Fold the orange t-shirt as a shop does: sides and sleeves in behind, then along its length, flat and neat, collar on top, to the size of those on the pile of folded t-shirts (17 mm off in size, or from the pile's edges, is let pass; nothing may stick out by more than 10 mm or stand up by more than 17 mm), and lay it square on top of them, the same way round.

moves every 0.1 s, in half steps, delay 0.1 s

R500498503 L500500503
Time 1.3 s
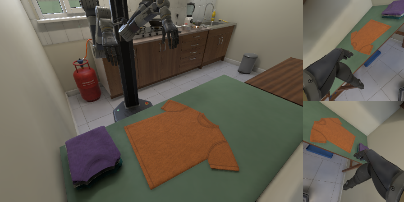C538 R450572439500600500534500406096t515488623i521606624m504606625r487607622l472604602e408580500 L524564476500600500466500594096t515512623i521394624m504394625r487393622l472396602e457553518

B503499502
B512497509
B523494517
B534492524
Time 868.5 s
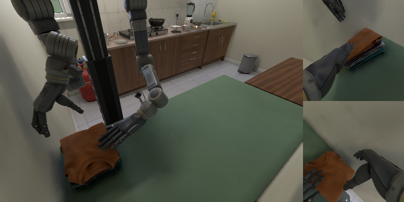C538 R427584331510599505435510425096t515487623i521605624m504606626r487607622l472605602e405581397 L467624341472594480576535555028t555396574i526356597m504349605r483355597l460377585e490578438

L456498469
L456498469m500498497
L457500470m500499499
L460500470m500501500
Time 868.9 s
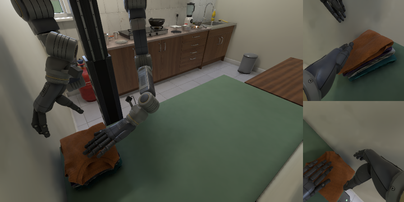C538 R427584331510599505435510425096t515487623i521605624m504606626r487607622l472605602e405581397 L457624334471593479576536555030t555396574i526356597m504346601r483355597l460377585e489575431

L464500474
L473504482m500501501
L484510491
L490512496
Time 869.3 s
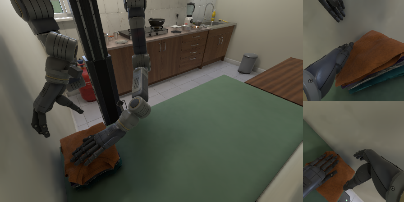C538 R427584331510599505435510425096t515487623i521605624m504606626r487607622l472605602e405581397 L449625328471593479576536555029t555396574i526356597m504347602r483355597l460377585e486572425

L494514500
L499508501
hold
hold
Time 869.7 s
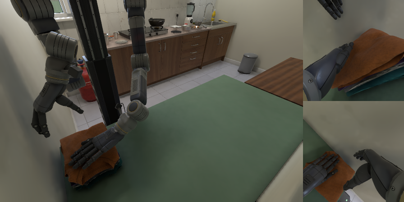C538 R427584331510599505435510425096t515487623i521605624m504606626r487607622l472605602e405581397 L448628327471593479575536555029t555396574i526356597m504347602r483355597l460377585e486572423

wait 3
L500502503
L499506501
L499508501
L499508501
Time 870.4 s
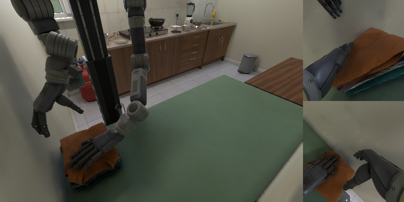C538 R427584331510599505435510425096t515487623i521605624m504606626r487607622l472605602e405581397 L448629327471593479575536555029t555396574i526356597m504347602r483355597l460377585e486571423

L499510501
L499508501
L499508501
L499508501
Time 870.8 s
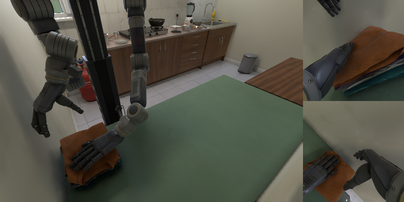C538 R427584331510599505435510425096t515487623i521605624m504606626r487607622l472605602e405581397 L448631326471593479576536555029t555396574i526356597m504347602r483355597l460377585e485571422

L500508500
L501508501
L500508503
L497510503
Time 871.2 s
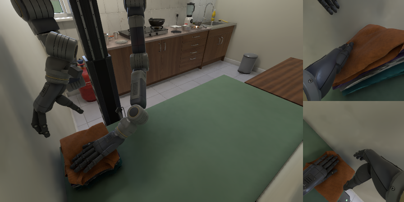C538 R427584331510599505435510425096t515487623i521605624m504606626r487607622l472605602e405581397 L448633326470593479575536555030t555396574i526356596m504346602r483355597l460377585e485570421

L499510501i501501501
L500512503
L499514504i500502502
L500498503500500500500i500503502r499501500
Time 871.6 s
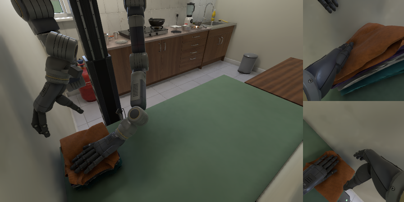C538 R427584331510599505435510425096t515487623i521605624m504606626r487607622l472605602e405581397 L447635326470593478575537554030t555396574i527355595m504346601r483354596l460377585e484569420

L500494503501500499500i500504503m500502502
Li500503503r500502501
Lr500501501
Li500503504
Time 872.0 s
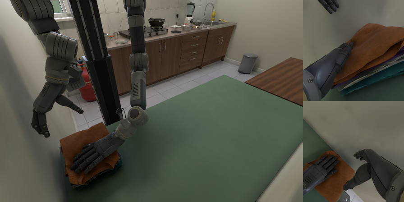C538 R427584331510599505435510425096t515487623i521605624m504606626r487607622l472605602e405581397 L447634326470593478575537555029t556396574i527357596m504347602r482355597l460377585e484570420

Li500502503
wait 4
L502504504r500500501
hold
L500504503
Li499502503
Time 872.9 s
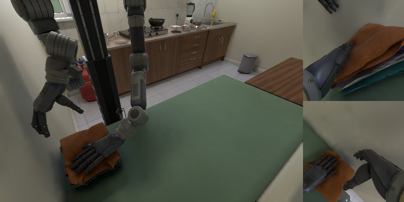C538 R427584331510599505435510425096t515487623i521605624m504606626r487607622l472605602e405581397 L447634326469593478575537554029t555396574i527356596m504347602r482355597l460377585e484569420

L497506503
L496506502i499503503
hold
L496504502t500501501m500501502r501501501
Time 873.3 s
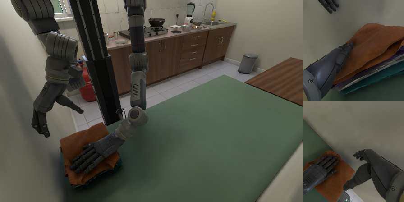C538 R427584331510599505435510425096t515487623i521605624m504606626r487607622l472605602e405581397 L447634326469593478575538555029t555396574i526356596m504346601r482355597l460377585e484569420

L494506500i500503503
L496506499
Lr500501500
Li500503503m499501500
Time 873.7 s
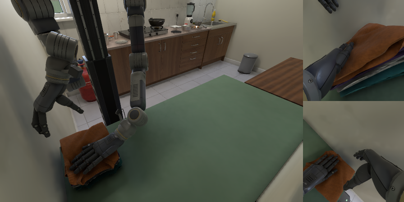C538 R427584331510599505435510425096t515487623i521605624m504606626r487607622l472605602e405581397 L447634325469592478575538554030t556397575i527357597m505346602r483355598l460377585e484569419

L497506503
Lt499499500m499501501
Li500502503
hold
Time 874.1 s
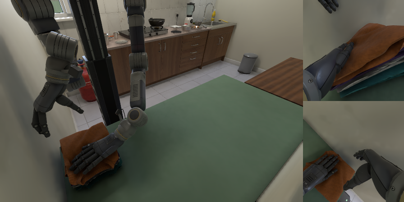C538 R427584331510599505435510425096t515487623i521605624m504606626r487607622l472605602e405581397 L446634325469592478575538554030t556397575i527357597m504346601r483356597l460377585e484569419

Lr500500501
Lt500501500m500502501
hold
Lt500500501
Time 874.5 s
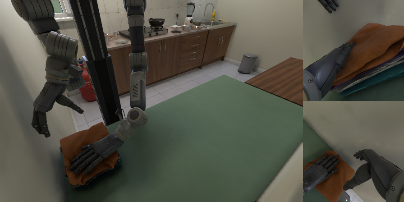C538 R427584331510599505435510425096t515487623i521605624m504606626r487607622l472605602e405581397 L446634325469592478575538554029t556396574i527356597m504347602r482355597l460377585e484569419

hold
Lm500501502
hold
Lt499500500
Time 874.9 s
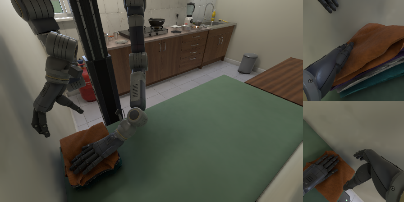C538 R427584331510599505435510425096t515487623i521605624m504606626r487607622l472605602e405581397 L446634325469592478575538554029t556396574i527356597m504347601r482355598l460377585e484569419

Li500503504
hold
hold
Lt499500501i500503503
Li500502502
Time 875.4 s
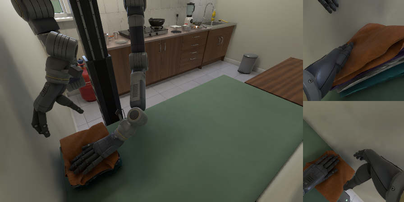C538 R427584331510599505435510425096t515487623i521605624m504606626r487607622l472605602e405581397 L446634325469592478575538554029t556396574i527356597m504347602r482355598l460377585e484569419

Li500503503
Lt499500500r499500500
hold
Lt499500500i500503503m500501501
Lt498500500
Lt497499500
Lt496499501r500501500
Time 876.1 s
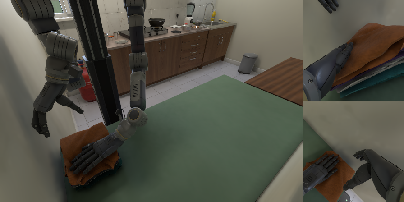C538 R427584331510599505435510425096t515487623i521605624m504606626r487607622l472605602e405581397 L446634325469592478575538554029t554396574i527357597m504347602r482355597l460377585e484569419

Lt496499501r501501500
Lt497499501
Lt499500500
hold
Lr500500501
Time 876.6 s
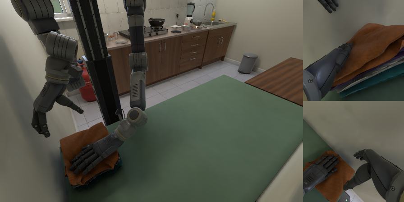C538 R427584331510599505435510425096t515487623i521605624m504606626r487607622l472605602e405581397 L446634325469592478575538554028t552395575i527357597m504347602r482356597l460377585e484569419

Lt499500500
Lt498499500
Lt499500500
Lt498499500
Lt499500500
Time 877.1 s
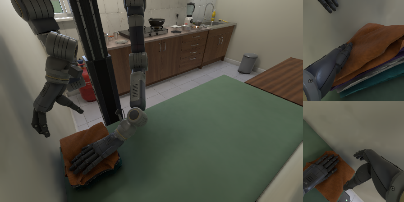C538 R427584331510599505435510425096t515487623i521605624m504606626r487607622l472605602e405581397 L446634325469592478575538554028t551395574i527357597m504347602r482355597l460377585e484569419

hold
hold
Lt500500501
hold
Lt499500501
Lt499500500
Lm500500501
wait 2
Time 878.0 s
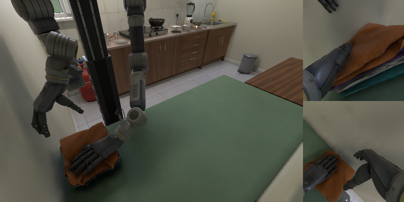C538 R427584331510599505435510425096t515487623i521605624m504606626r487607622l472605602e405581397 L446634325469592478575538554028t551395574i527357597m504346602r482355597l460377585e484569419

Lm499500500
hold
Lr500501501
hold
Lm501500500
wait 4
Lm500501500
Lm500501499
Lm500501499
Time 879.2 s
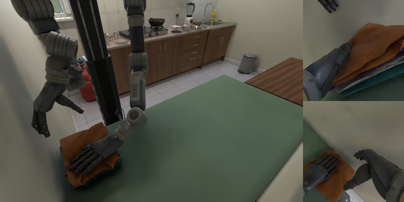C538 R427584331510599505435510425096t515487623i521605624m504606626r487607622l472605602e405581397 L446634325469592478575538554028t551395574i527357597m504346602r482355598l460377585e484569419

Lt499500501m500500498r501500500
Lm500499497
Lm500498495
Lt500501500m500497493
Lt500501500m500496492
Lt499500500r500500501
Lt498499500m500502503
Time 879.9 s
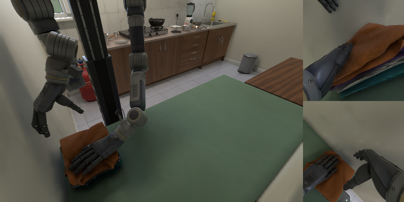C538 R427584331510599505435510425096t515487623i521605624m504606626r487607622l472605602e405581397 L446635325469592478575538554030t551396574i527356597m504344597r483355597l460377585e484569419

Lm500504507
Lt498499500i500503504
hold
Lt500500501r499501500
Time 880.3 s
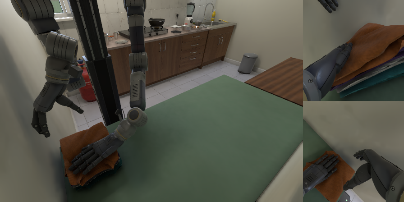C538 R427584331510599505435510425096t515487623i521605624m504606626r487607622l472605602e405581397 L446635325469592478575538555029t550395574i527356596m504346600r483355597l460377585e484569419

Lm500501502
Lt501501500r499500499
Lr500501500
Lm500502501r500500499
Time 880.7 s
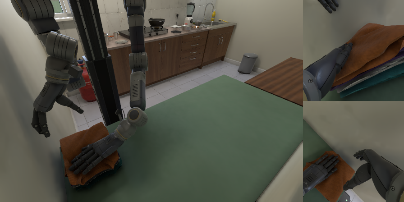C538 R427584331510599505435510425096t515487623i521605624m504606626r487607622l472605602e405581397 L446634325469592478575538554028t551395575i527357597m504346601r482356599l460377585e484569419

Lt499499500m500501501r500500498
Lt500499500r500500498
Lm500501501r500500497
Lr500499496
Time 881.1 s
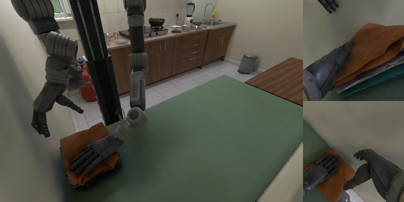C538 R427584331510599505435510425096t515487623i521605624m504606626r487607622l472605602e405581397 L446634325469592478575538554028t551395574i527357597m504346602r483357600l460377585e484569419

Lt500501500r499496492
Li500503503r499497494
Lt501501501r500497497
Lt500500501i500503503
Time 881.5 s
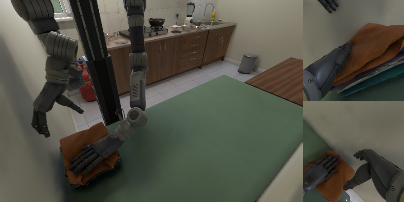C538 R427584331510599505435510425096t515487623i521605624m504606626r487607622l472605602e405581397 L446634325469592478575538554028t551395574i527356597m504347602r482353592l460377585e484569419

Lt498500501r501502505
Lt499500500i500503503r500503506
hold
Lr500502502
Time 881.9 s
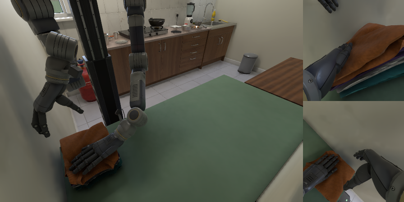C538 R427584331510599505435510425096t515487623i521605624m504606626r487607622l472605602e405581397 L446635325469592478575538554028t551395574i527357597m504346602r482353595l460377585e484569419

L499498504r500501500
L499490504r500501500
L500480503
L500472503t499500501
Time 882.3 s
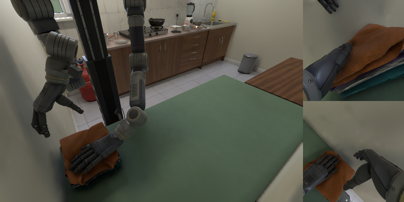C538 R427584331510599505435510425096t515487623i521605624m504606626r487607622l472605602e405581397 L446634325469593478575538555027t551395574i527358598m504347602r482355597l460377585e484569420

L499470504t502500500i500500501m500499500
L495472509500500497500t503501500i500498498m500499499
L484476521t504501500
L477484533
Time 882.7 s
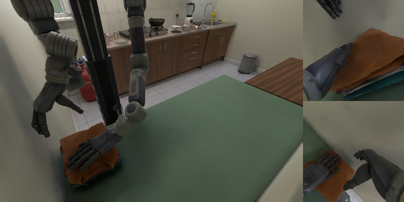C538 R427584331510599505435510425096t515487623i521605624m504606626r487607622l472605602e405581397 L446628326471593479575536555028t553395574i527358599m504346602r482355597l460377585e485571423

L474492536501500499500i500499499m500501500
L475498534m500501500
L479506530m500496495
L483510525
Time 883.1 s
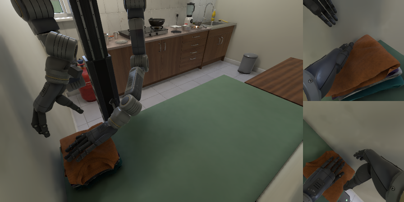C538 R427584331510599505435510425096t515487623i521605624m504606626r487607622l472605602e405581397 L441626333472594479576535555027t555396575i527357597m504352608r482355597l460377585e484576431

L487508518
L492506512
Lm500501500
hold
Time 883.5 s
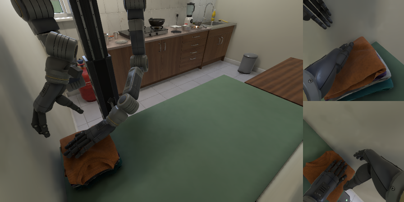C538 R427584331510599505435510425096t515487623i521605624m504606626r487607622l472605602e405581397 L438628337472594479576535555028t555396575i527357597m504349605r482355597l460377585e483577434

Lm500497496
hold
Lm500494493
hold
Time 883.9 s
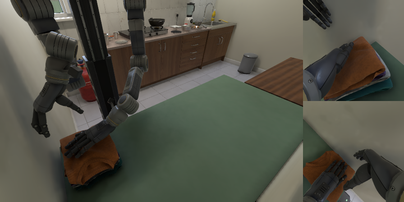C538 R427584331510599505435510425096t515487623i521605624m504606626r487607622l472605602e405581397 L438628337472594479576535555027t555396575i527357597m504351607r482355597l460377585e483577434

hold
L500502503m500501500
L500506503
L499508501m500501500
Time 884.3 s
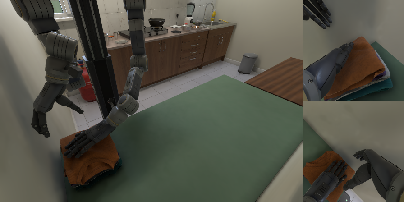C538 R427584331510599505435510425096t515487623i521605624m504606626r487607622l472605602e405581397 L438628337472594479576535555028t555396575i527357597m504350606r482355597l460377585e483577434

L499508501m500495493
L500510503
L500510503m500493491
L500510503m500495492
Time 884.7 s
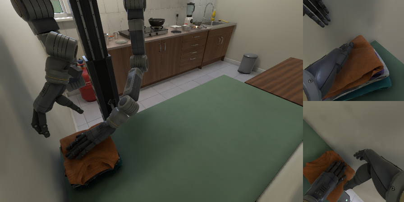C538 R427584331510599505435510425096t515487623i521605624m504606626r487607622l472605602e405581397 L438630337472594479576535555027t555396575i527357597m504350607r482355597l460377585e483577434

L500510503m500499497
L500510503m500498496
L500510503m500498495
L500512503
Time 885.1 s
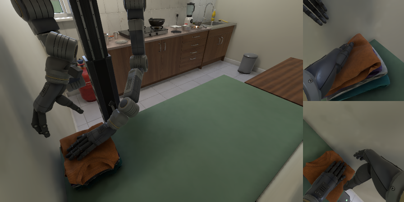C538 R427584331510599505435510425096t515487623i521605624m504606626r487607622l472605602e405581397 L438633337471594479576535555028t555396575i527357597m504348604r482355597l460377585e483577434

L500512503m500497493
L500512503
L500514503m500501500r501501502
L500498503500500500500i499502502m500503506l500501501
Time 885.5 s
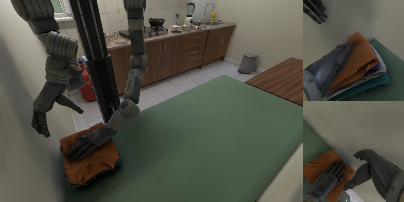C538 R427584331510599505435510425096t515487623i521605624m504606626r487607622l472605602e405581397 L438634337471593478575536555031t555396575i527355595m504344596r482354596l460376584e482577433

L500494503501500499500i499503503
Lm500502504r500502503l499502502
hold
hold
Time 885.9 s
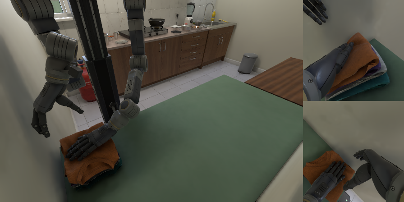C538 R427584331510599505435510425096t515487623i521605624m504606626r487607622l472605602e405581397 L438634337471593478575536555029t555396575i527356596m504346601r482355597l460377585e482577433

Li499502502
Lr500501500
hold
Li500501502m500501501r501501501
L500504503r501501501
